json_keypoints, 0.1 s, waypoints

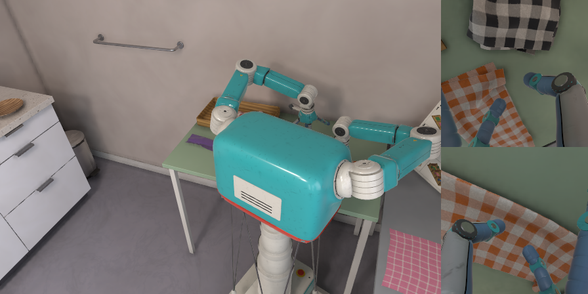R 366 -77 70, 3 0 -100, 2 100 0, 32, tips 0 -23 123, 94 0 110, 0 22 123, -96 0 108. L 460 122 133, 22 4 -97, 72 67 19, 32, tips 0 22 123, 96 0 108, 0 -23 123, -95 0 110. Base. Camera -739 -462 1095, 56 55 -62, 64 -76 -9
{"right": {"points": [362.7, -76.7, 189.5, 365.4, -102.5, 69.6, 366.4, -50.8, 69.6], "thumb": [0.0, -22.7, 122.9], "index": [94.4, 0.0, 110.2], "middle": [0.0, 22.4, 123.1], "ring": [-96.3, 0.0, 108.3]}, "left": {"points": [433.9, 118.2, 250.1, 478.9, 139.9, 138.0, 441.6, 105.0, 128.3], "thumb": [0.0, 22.5, 123.0], "index": [95.9, 0.0, 108.3], "middle": [0.0, -22.9, 123.4], "ring": [-95.0, 0.0, 109.7]}, "base": [0.0, 0.0, 0.000]}

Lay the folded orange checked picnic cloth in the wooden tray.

{"right": {"points": [362.1, -76.8, 188.4, 364.9, -102.8, 68.4, 365.8, -50.7, 68.5], "thumb": [0.0, -22.8, 122.9], "index": [96.3, 0.0, 108.3], "middle": [0.0, 22.9, 123.0], "ring": [-96.3, 0.0, 107.9]}, "left": {"points": [438.8, 112.1, 250.2, 481.8, 135.1, 137.4, 445.2, 97.8, 128.3], "thumb": [0.0, 23.6, 122.9], "index": [96.0, 0.0, 108.2], "middle": [0.0, -22.8, 123.4], "ring": [-96.1, 0.0, 108.8]}, "base": [0.0, 0.0, -0.001]}
